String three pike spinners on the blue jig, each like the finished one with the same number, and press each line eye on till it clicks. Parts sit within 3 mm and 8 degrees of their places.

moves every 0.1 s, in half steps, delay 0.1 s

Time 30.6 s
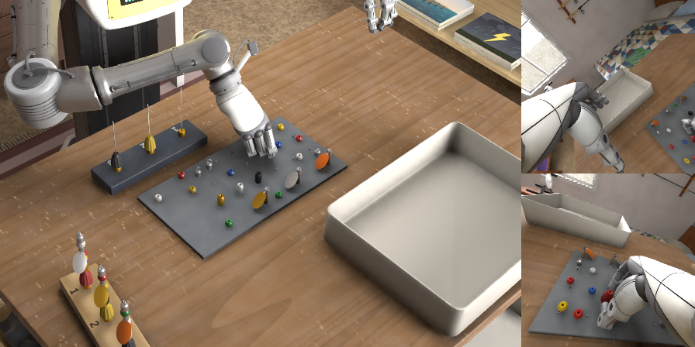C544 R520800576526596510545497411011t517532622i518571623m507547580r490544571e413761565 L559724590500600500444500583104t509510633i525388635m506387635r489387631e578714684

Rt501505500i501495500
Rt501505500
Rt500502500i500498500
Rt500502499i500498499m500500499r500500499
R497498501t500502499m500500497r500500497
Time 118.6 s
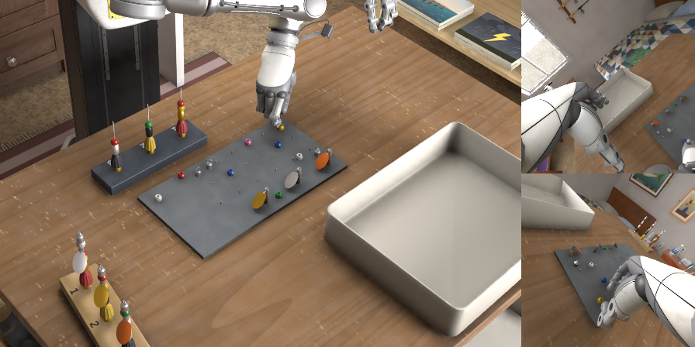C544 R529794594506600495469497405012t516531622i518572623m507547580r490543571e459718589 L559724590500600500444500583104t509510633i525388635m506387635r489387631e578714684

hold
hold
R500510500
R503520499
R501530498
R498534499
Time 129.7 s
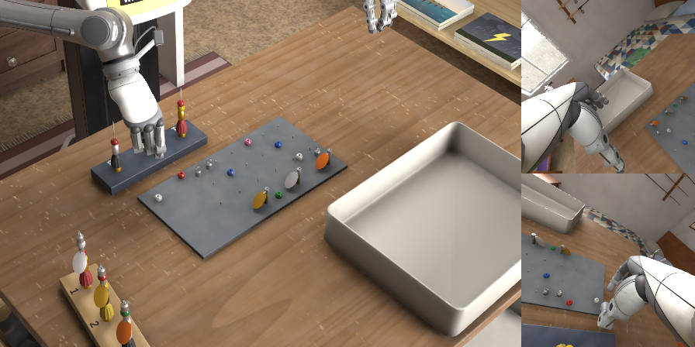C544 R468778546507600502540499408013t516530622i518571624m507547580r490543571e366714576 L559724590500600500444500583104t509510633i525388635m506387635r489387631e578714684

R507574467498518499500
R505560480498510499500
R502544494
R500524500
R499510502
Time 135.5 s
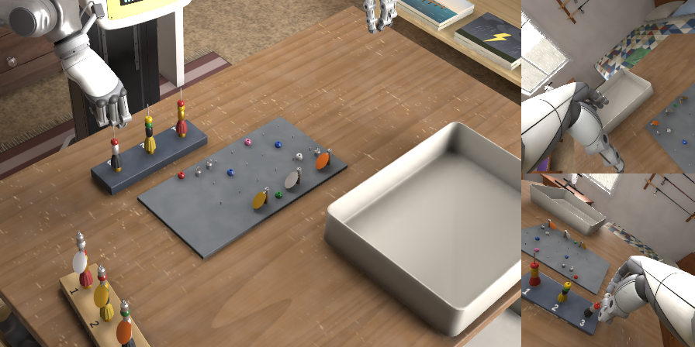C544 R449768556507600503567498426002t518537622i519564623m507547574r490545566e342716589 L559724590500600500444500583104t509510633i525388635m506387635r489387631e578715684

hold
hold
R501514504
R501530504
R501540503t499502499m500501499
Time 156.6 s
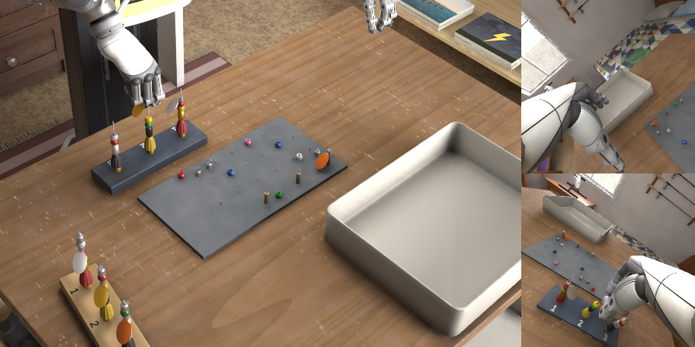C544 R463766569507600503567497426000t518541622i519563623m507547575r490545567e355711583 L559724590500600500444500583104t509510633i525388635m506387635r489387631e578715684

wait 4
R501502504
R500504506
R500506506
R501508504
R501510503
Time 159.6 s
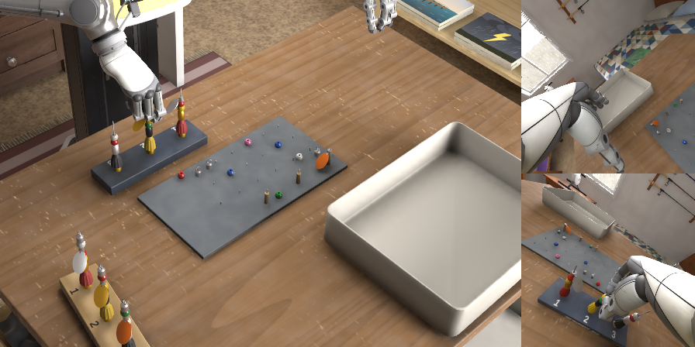C544 R463776570507600503567497426000t518541622i519565624m507547575r490545567e356714581 L559724590500600500444500583104t509510633i525388635m506387635r489387631e578714684

Rt499495500i499505499
Rt499491500i499508499m500500503r500499502
Ri499506500m500500504r500499503
Ri499502500r500499504
Ri500499500m499500502
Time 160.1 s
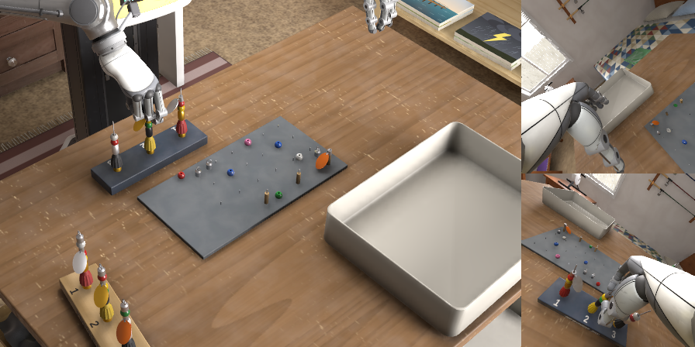C544 R463776570507600503567497426011t517532622i518572623m507547578r490544569e356714581 L559724590500600500444500583104t509510633i525388635m506387635r489387631e578714684

Rt500499500
R501496503i500499500m500500501
R501486503
R501472503
R504456501e502480507
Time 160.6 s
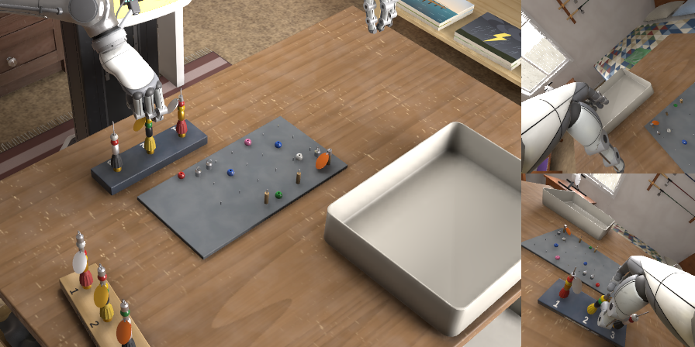C544 R463774570507600503567497426012t516531622i518571623m507547580r490543571e356713581 L559724590500600500444500583104t509510633i525388635m506387635r489387631e578714684

R520454503
R546466503
R576482500
R597496499
R608508501
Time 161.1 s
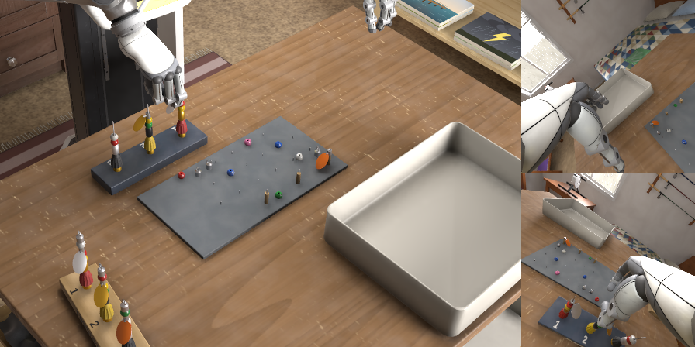C544 R475765569507600503567498426012t516531622i518571623m507547580r490543571e365709578 L559724590500600500444500583104t509510633i525388635m506387635r489387631e578715684

R608516501e615492473
R608520501
R608522501
R608526501
R608530501
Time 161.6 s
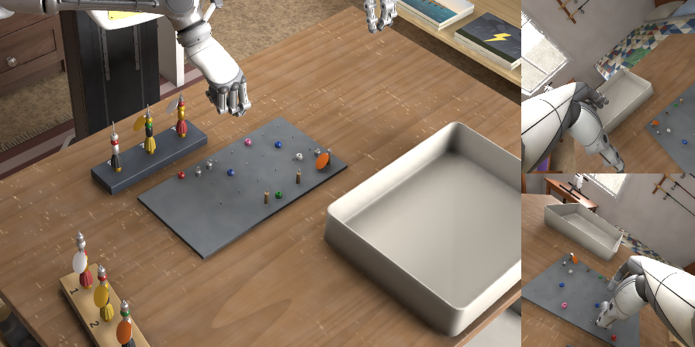C544 R505769569506600503567498426012t516531622i518571623m507547580r490543571e396709571 L559724590500600500444500583104t509510633i525388635m506387635r489387631e578714684

R606532500499502497500
R604534499
R602536499
R602538499
R596538499
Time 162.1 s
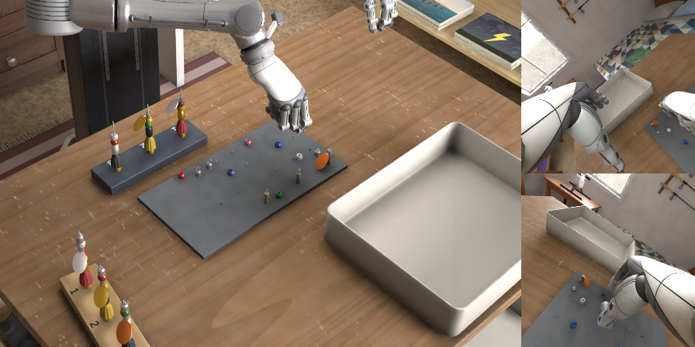C544 R533778568506600504566499425012t516531622i518571623m507547580r490543571e425715572 L559724590500600500444500583104t509510633i525388635m506387635r489387631e578714684

R587540498
R566538499
R540534499
R517524499
R503512499
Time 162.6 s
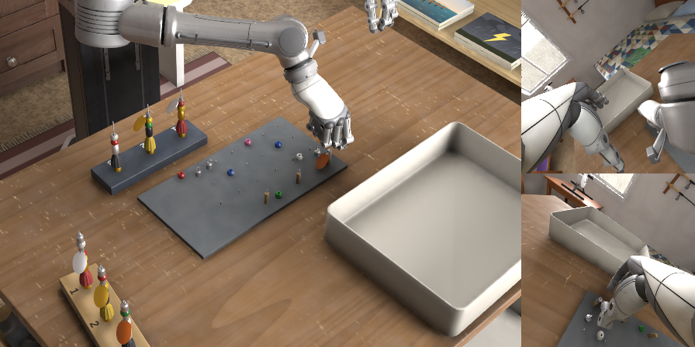C544 R552787568506600503566498425012t516531622i518571623m507547580r490543571e445725577 L559724590500600500444500583104t509510633i525388635m506387635r489387631e578714684

R498504499
hold
hold
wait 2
R496500501
R494500500
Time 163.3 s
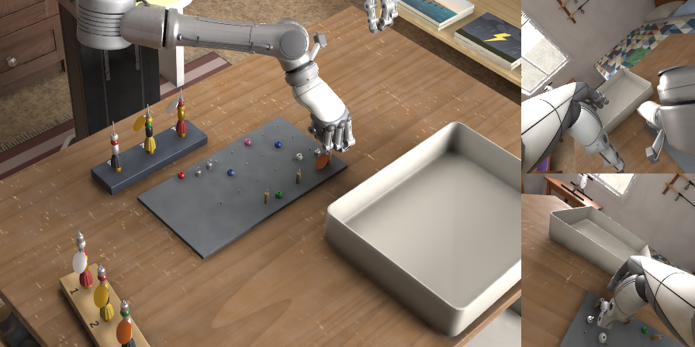C544 R552788568507600503566498425012t516531622i518571623m507547580r490543571e445725577 L559724590500600500444500583104t509510633i525388635m506387635r489387631e578714685

hold
hold
hold
R499508502
R501518504
R499528504
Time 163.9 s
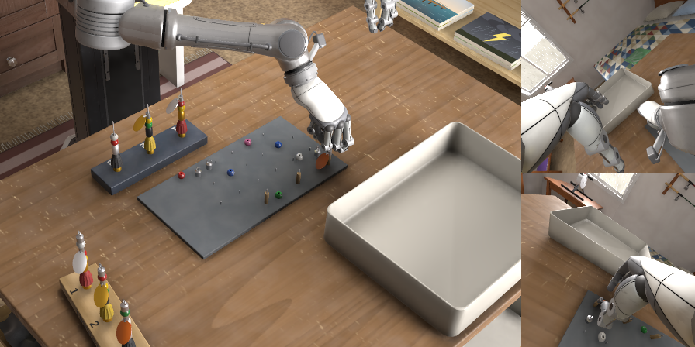C544 R552788568507600503566498425012t516531622i518571623m507547580r490543571e445725577 L559724590500600500444500583104t509510633i525388635m506387635r489387631e578714684

R499532502
R499524502
R497514501
hold
hold
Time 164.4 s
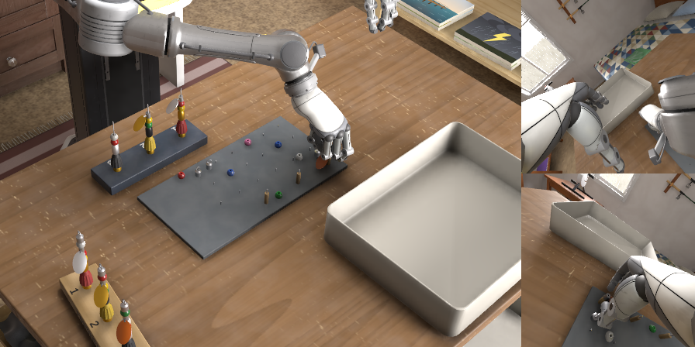C544 R552795568507600503566498425012t516531622i518571623m507547580r490543571e446728577 L559724590500600500444500583104t509510633i525388635m506387635r489387631e578714684

R497500501
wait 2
Rt500503500i500497500
Rt501505500i501495500
hold
Rt501505500i501495500
Rt501505500i500495500
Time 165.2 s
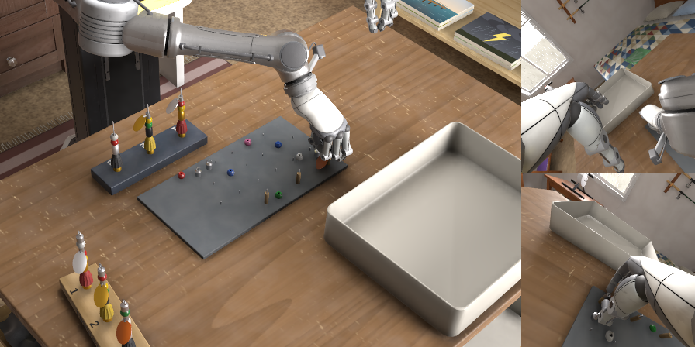C544 R552795568507600503566498425005t517536622i519566624m507547580r490543571e446728577 L559724590500600500444500583104t509510633i525388635m506387635r489387631e578714684

Rt501505500
Rt501505500i500495500
Rt501505500i501495500
Rt500501499i500498499
Rt500501499m500500498r500500498
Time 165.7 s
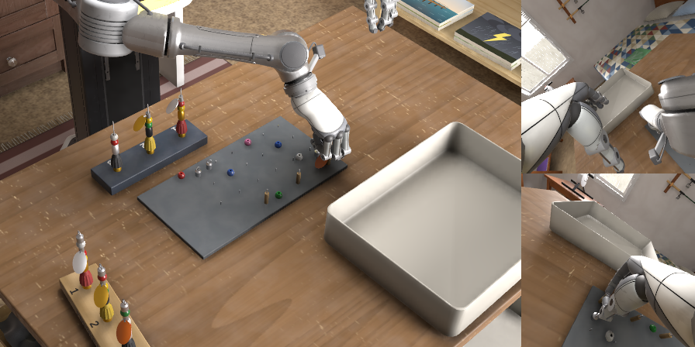C544 R552795568507600503566498425000t518541623i519562625m507547580r490543571e446728577 L559724590500600500444500583104t509510633i525388635m506387635r489387631e578714684

R497496501i500498498m500500497r500500497
R497488501t500503499i500497498m500500497
R489476501i500497499m500500497r499501498
R473466499e479472495
R449458495
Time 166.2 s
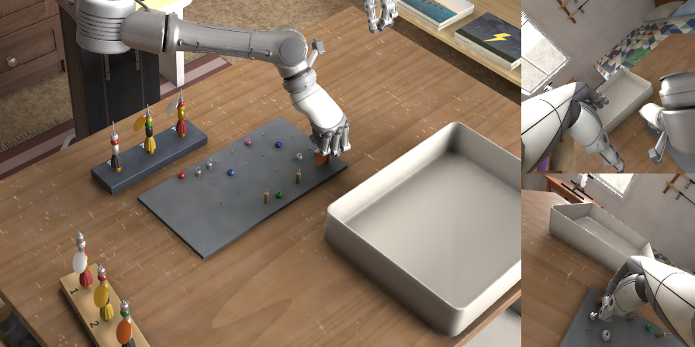C544 R550790568507600503566497425000t518540622i519562624m507547576r489544567e444725576 L559724590500600500444500583104t509510633i525388635m506387635r489387631e578714685

R423452491
R404454491
R396454488
R394456487
R394458489
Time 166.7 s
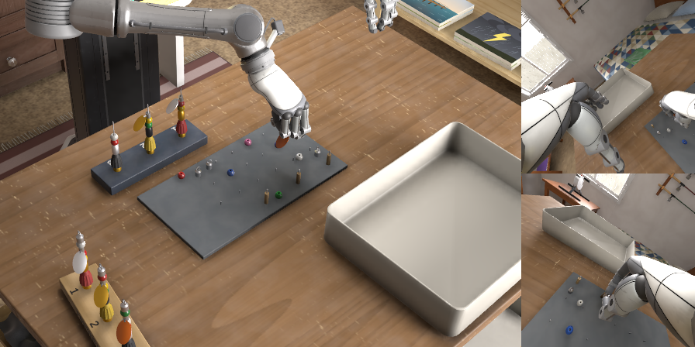C544 R526777565508600502566496425000t518540622i519562624m507547575r489544567e419715570 L559724590500600500444500583104t509510633i525388635m506387635r489387631e578714685

R394462489
R392464489
R392466489501498503500
R392466489e394484513
R392470489
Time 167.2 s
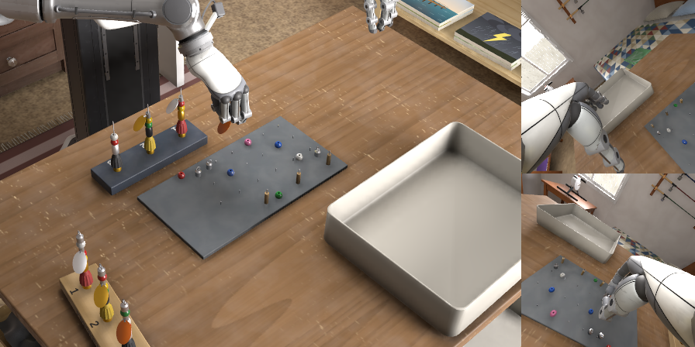C544 R500768562508600502567497425000t518540622i519562624m507547575r489544567e396711570 L559724590500600500444500583104t509510633i525388635m506387635r489387631e578714685

R392472489
R390474488
R390476488
R388482487
R388488487
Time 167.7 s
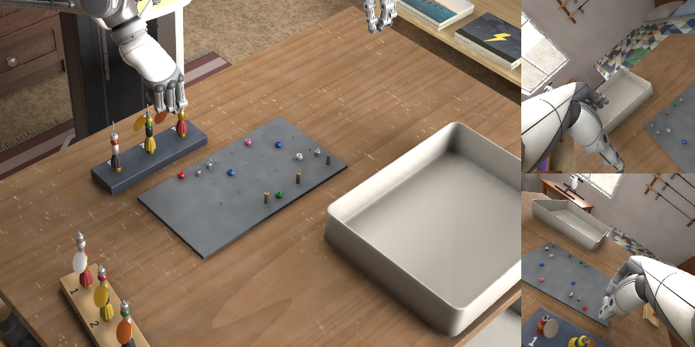C544 R471761558508600502567497426000t518540622i519562624m507547575r489544567e366710577 L559724590500600500444500583104t509510633i525388635m506387635r489387631e578714684

R396498488
R410512491
R437524493
R466534499
R487528500
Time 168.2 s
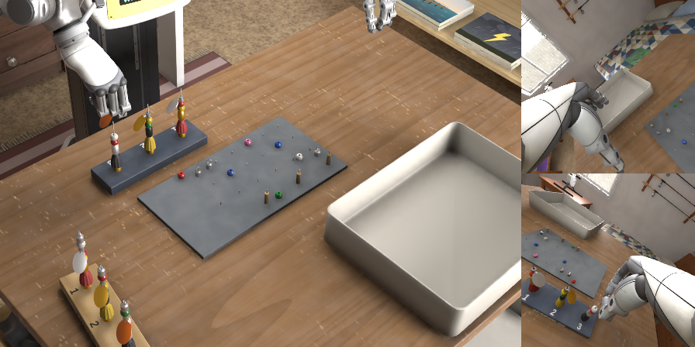C544 R448764555507600503567497426000t518540622i519562624m507547575r489544567e342715590 L559724590500600500444500583104t509510633i525388635m506387635r489387631e578714684

R497516501
hold
hold
hold
hold
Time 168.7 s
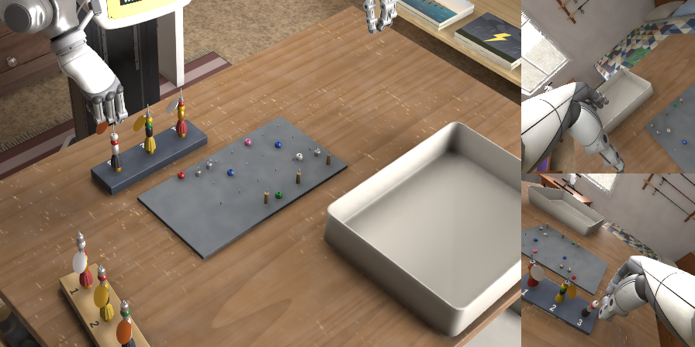C544 R448766555507600503567498426000t518540622i519562624m507547575r489544567e341716590 L559724590500600500444500583104t509510633i525388635m506387635r489387631e578714684

hold
hold
hold
R503500505
R504502506
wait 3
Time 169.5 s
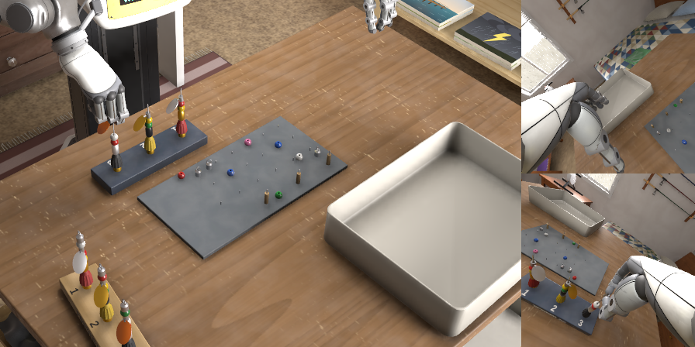C544 R448766556507600503567498426000t518540622i519562624m507547575r489544567e342716590 L559724590500600500444500583104t509510633i525388635m506387635r489387631e578714684

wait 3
R499502502
R497504501
R497506501
R499506502
R501508503
R501508503
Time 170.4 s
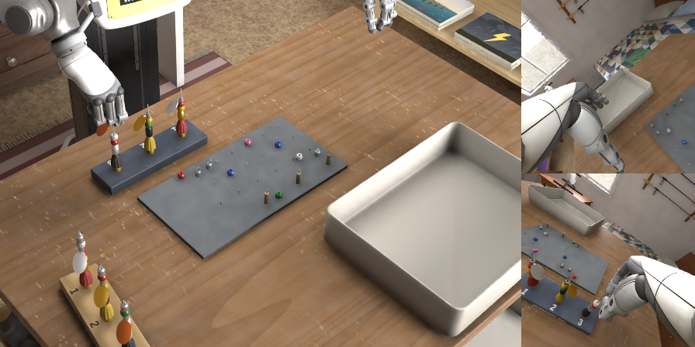C544 R448767555507600503567498426000t518540622i519562624m507547575r489544567e342716590 L559724590500600500444500583104t509510633i525388635m506387635r489387631e578714684

hold
R501502504
R501502504
hold
hold
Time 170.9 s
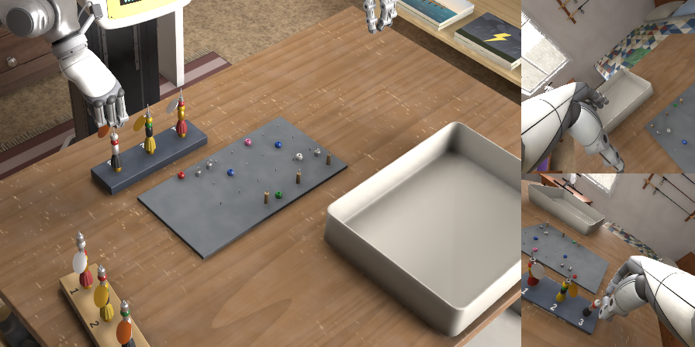C544 R448768555507600503567498426000t518540622i519562624m507547575r489544567e342716590 L559724590500600500444500583104t509510633i525388635m506387635r489387631e578714684

R499510502
R501522503e505496497
R501530504
R501530504
R501524504
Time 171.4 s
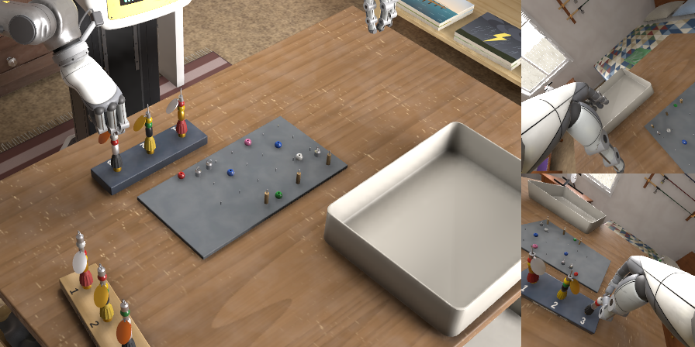C544 R448773555507600503567498426000t518541622i519562624m507547575r489544567e342716590 L559724590500600500444500583104t509510633i525388635m506387635r489387631e578715684

R501514504
R499508502
hold
hold
hold
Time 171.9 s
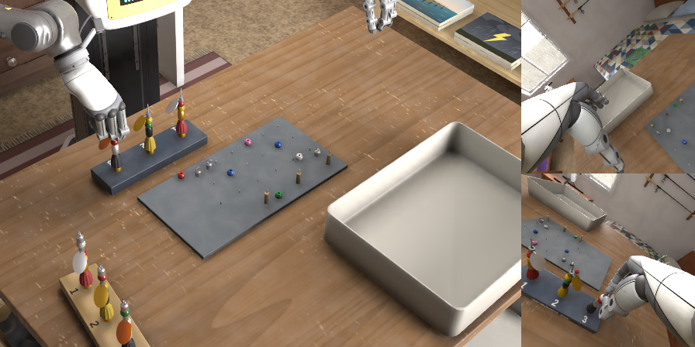C544 R448776555507600503567498426000t518541622i519562624m507547575r489544567e342717589 L559724590500600500444500583104t509510633i525388635m506387635r489387631e578714684

Rt500501500i500498499
R501500504t500501500i500499500
Rt500499500i500501500
Ri500501500
Rt500498500i500501500
Ri500501500
Rt499495500i499505500
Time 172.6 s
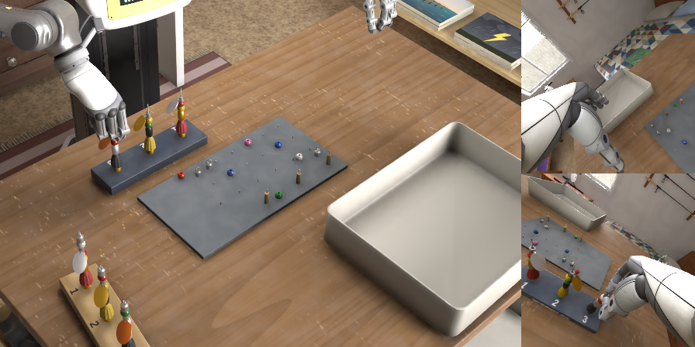C544 R448776556507600503567498426000t518539622i519564624m507547575r489544567e342717589 L559724590500600500444500583104t509510633i525388635m506387635r489387631e578715684

Rt499492500i499508499m500500502r500499502
Rr500499503
Rt499495500m500500502r500499503
Ri500501500m499500503
Rr500500501
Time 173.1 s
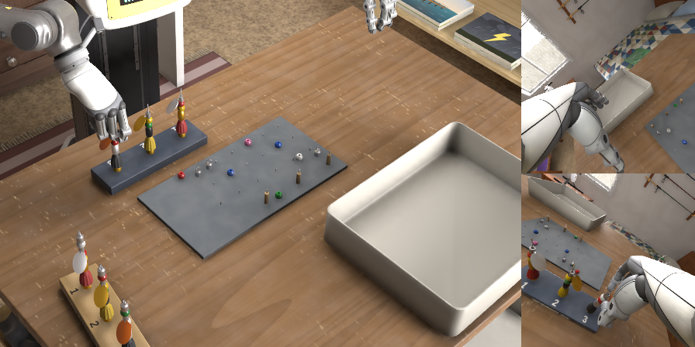C544 R448776556507600503567498426013t516531622i518572623m507547578r489543570e342717589 L559724590500600500444500583104t509510633i525388635m506387635r489387631e578715684

R501494503
R501486503
R503470503
R509452505
R531450508500502500500
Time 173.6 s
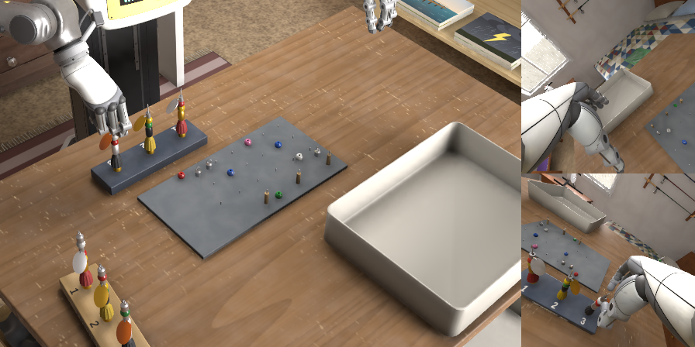C544 R449769556507600503567498426013t516530622i518572623m506547579r489543571e342716589 L559724590500600500444500583104t509510633i525388635m506387635r489387631e578715684

R559458512500506500500
R585478516500508500500
R603498520500510500500e604474449
R609512522498512499500
R609520522497512501500
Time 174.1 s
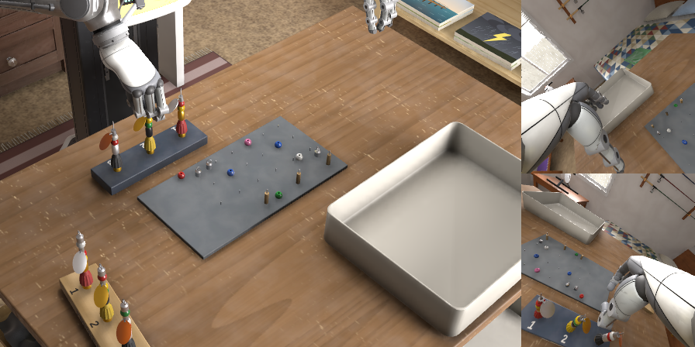C544 R471764559507600503561498420013t516530622i518572623m506547579r489543571e365710578 L559724590500600500444500583104t509510633i525388635m506387635r489387631e578715684

R606528523498512499500
R606532523498514499500
R605536521498514499500e629496480
R605540521498514499500e628500489
R603542520499514497500e628510495
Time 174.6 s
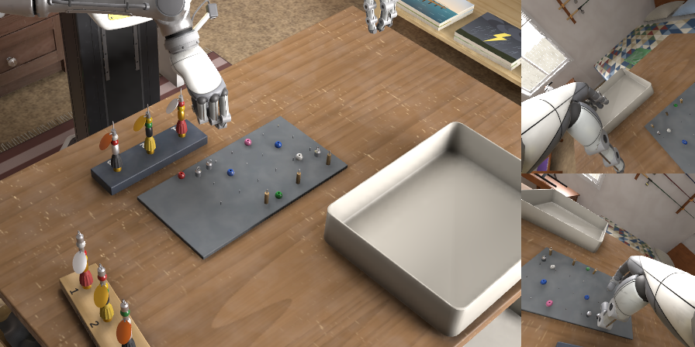C544 R497772564507600502551498414013t516530622i518572623m506547579r489543571e392709571 L559724590500600500444500583104t509510633i525388635m506387635r489387631e578714684

R601544520499514497500e622516501
R599548519498512499500e622522508
R597550520498512499500e618528515
R593552519499510497500e607530520
R583552516499508497500e594534521
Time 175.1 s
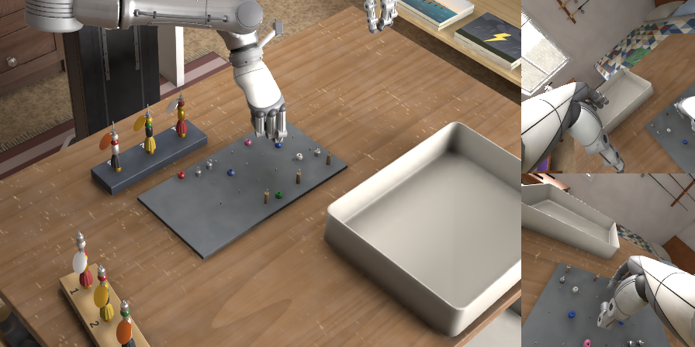C544 R525784569507600501540498409013t516530622i518572623m506547579r489543571e425714572 L559724590500600500444500583104t509510633i525388635m506387635r489387631e578714684

R564546511
R538538507
R516528503
R502514501
R497504501500500500500
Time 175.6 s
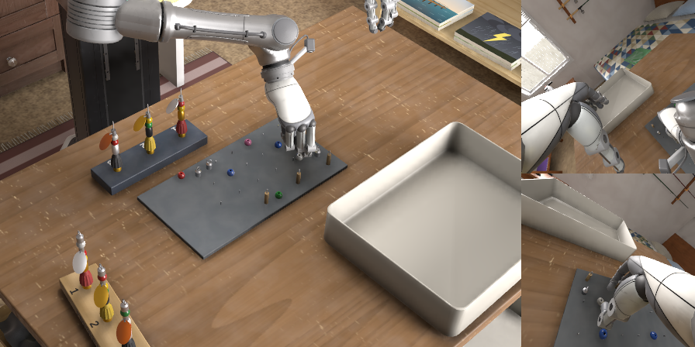C544 R538794571507600500538497408013t516530622i518572623m506547579r489543571e442721576 L559724590500600500444500583104t509510633i525388635m506387635r489387631e578714684

hold
hold
R498502499
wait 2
R496500501
R494500500
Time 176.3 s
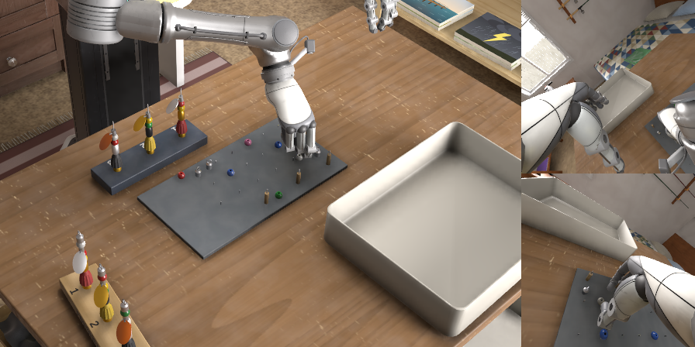C544 R538794571507600500538498408013t516530622i518572623m506547579r489543571e442722576 L559724590500600500444500583104t509510633i525388635m506387635r489387631e578714685

hold
hold
hold
R499510502
R501520503
R501530503
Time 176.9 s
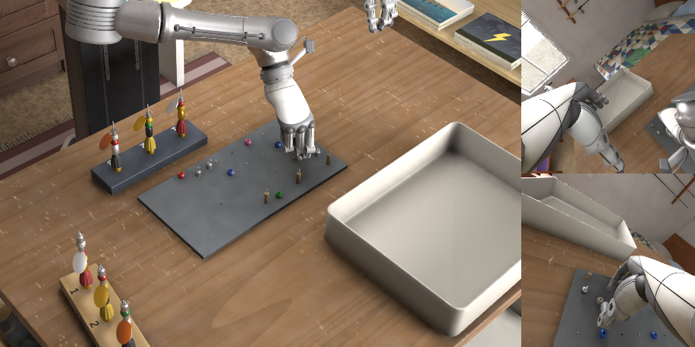C544 R537795571507600500538498408013t516530622i518572623m506547579r489543571e442722576 L559724590500600500444500583104t509510633i525388635m506387635r489387631e578714684

R500534500
R498526499
R497514501
hold
Ri500499500
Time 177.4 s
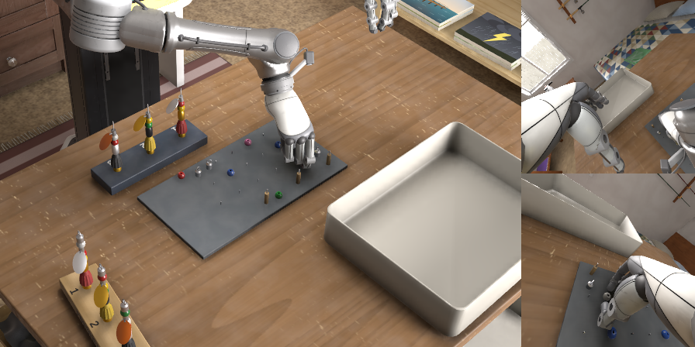C544 R538801571507600500538498407013t516530622i518572623m506547579r489543571e443725576 L559724590500600500444500583104t509510633i525388635m506387635r489387631e578714684

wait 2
Rt500503500i500497500
Rt500504500i500495500
Rt501505500
Rt501505500i501495500
Rt501504500i501495500
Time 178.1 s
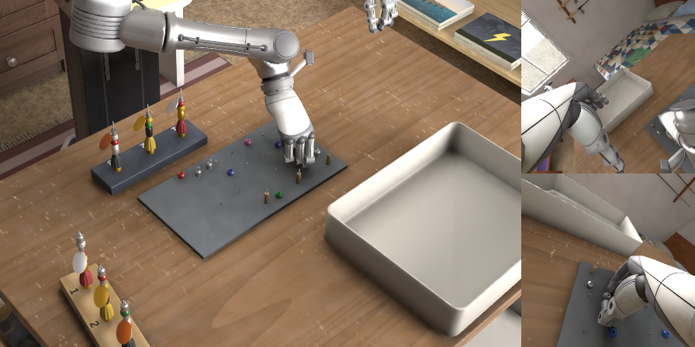C544 R538801571507600500538497407007t517535622i518568623m506546579r489543571e443725576 L559724590500600500444500583104t509510633i525388635m506387635r489387631e578714684

Rt501504500m500501501
Rt501504500i500496500
Rt500502499i500498499
Rm500500497r500501498
Rt500503499i500496499r501500497
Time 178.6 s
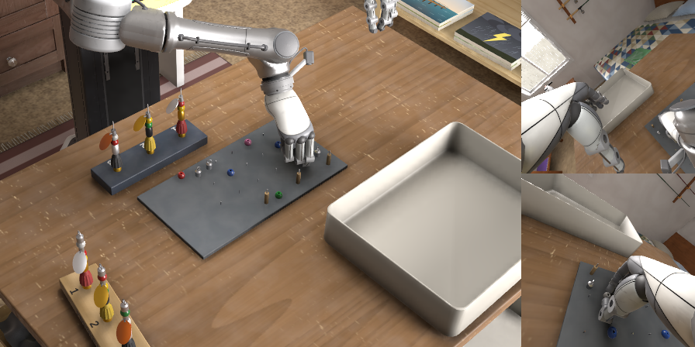C544 R538801571507600500538497408002t518538622i519565624m506547580r489543571e443725576 L559724590500600500444500583104t509510633i525388635m506387635r489387631e578714684

R497498501m500500496
R497490501m500500497r500500497
R491476501
R480462504
R459452509500496500500
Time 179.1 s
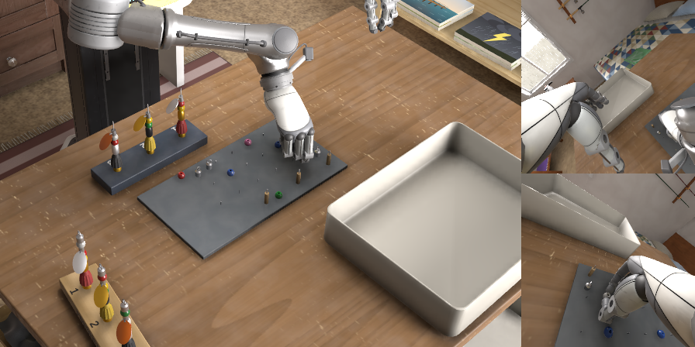C544 R537798571507600500538497408002t518538622i518565624m507547575r489544566e442724576 L559724590500600500444500583104t509510633i525388635m506387635r489387631e578714684

R437444512500490500500
R419442515500486500500
R412444517502484501500
R409446518502482501500
R409448518502480501500
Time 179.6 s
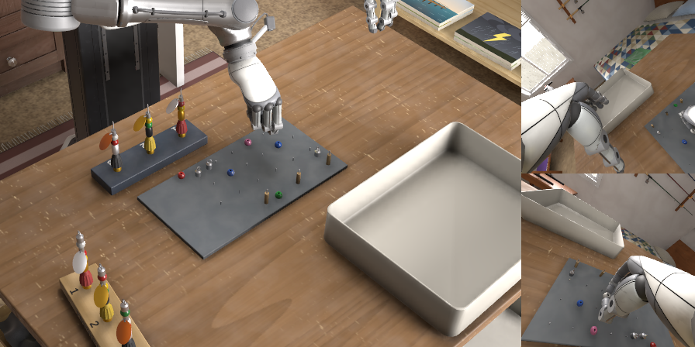C544 R518782575508600501548497412002t518538622i518565624m507547575r489544566e424713572 L559724590500600500444500583104t509510633i525388635m506387635r489387631e578714685

R407450519501480503500
R405450518499482502500
R405454518500482500500
R405458518502484501500
R411466518501486503500
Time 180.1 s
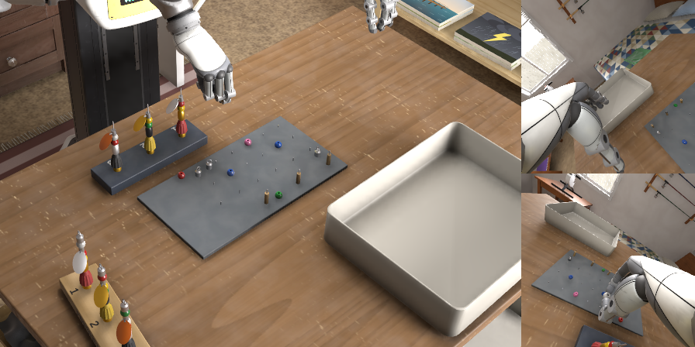C544 R491768580508600502563496423002t518538622i518565624m507547575r489544566e388706573 L559724590500600500444500583104t509510633i525388635m506387635r489387631e578714684

R425474517501490503500
R445488513
R466504507
R484510505502498501500e483498507
R492508504
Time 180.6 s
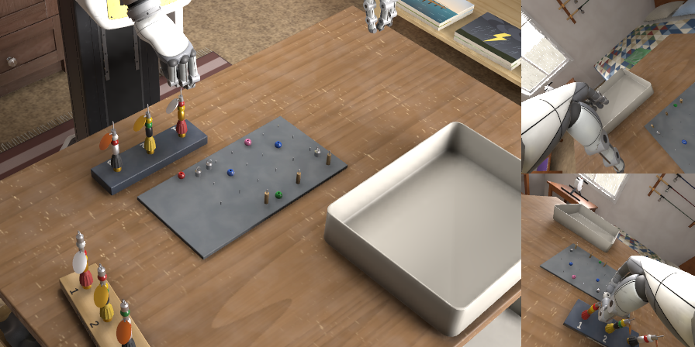C544 R478765582507600502567497426002t518538622i518565624m507547575r489544566e374706576 L559724590500600500444500583104t509510633i525388635m506387635r489387631e578714684

R497504501
hold
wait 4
R501502504
R503502505
hold
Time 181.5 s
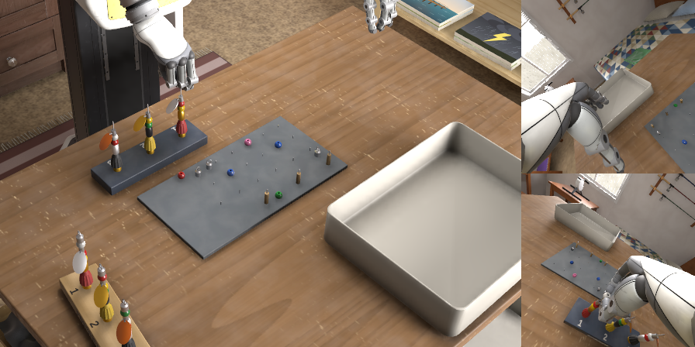C544 R478766583507600503567497426002t518538622i518565624m507547575r489544566e373706576 L559724590500600500444500583104t509510633i525388635m506387635r489387631e578714684

Rt499503499i501496498m500500499r500501499
R499500502t499503499
Rt499503499
Rt499503499
Rt499503499
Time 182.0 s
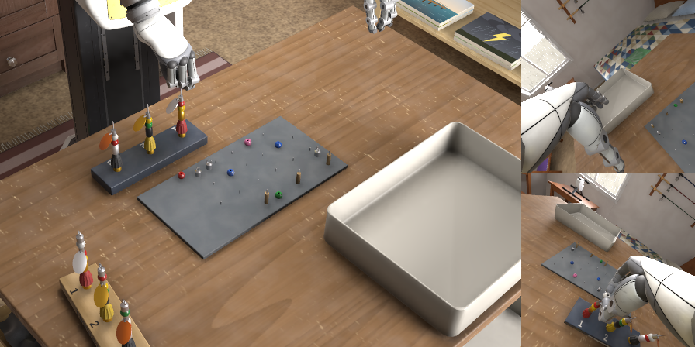C544 R478766583507600503567497426002t518538622i519564624m507547574r489545565e373706576 L559724590500600500444500583104t509510633i525388635m506387635r489387631e578714684

Rt499503499
Rt499503499i500497499
Rt499503499
Rt499503499
Rt499503499
R499504502t499503499
R497506501t499503499
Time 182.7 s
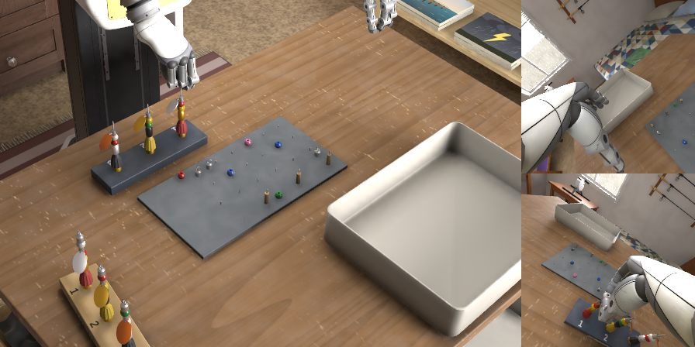C544 R478766583507600503567497426002t518538622i519564624m507547574r489545565e373706576 L559724590500600500444500583104t509510633i525388635m506387635r489387631e578714684

R497506501t499503499
R499508502t499503499
R499510504t499503499
R499510504t499503499
R499506502t499503499
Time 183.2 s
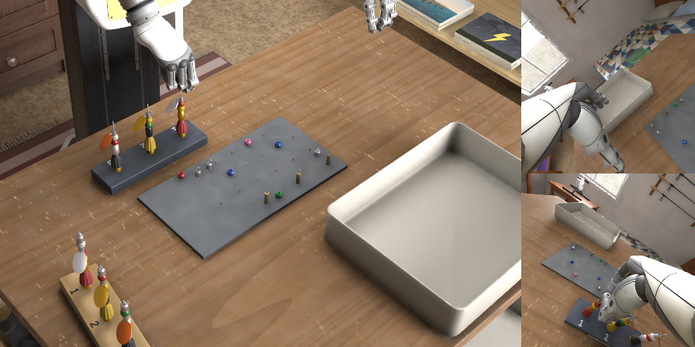C544 R478767582507600503567497426002t518538622i519564624m507547574r489545565e373707576 L559724590500600500444500583104t509510633i525388635m506387635r489387631e578714684

R499504502t499503499
Rt499503499
Rt499503499
Rt499503499
Rt499503499
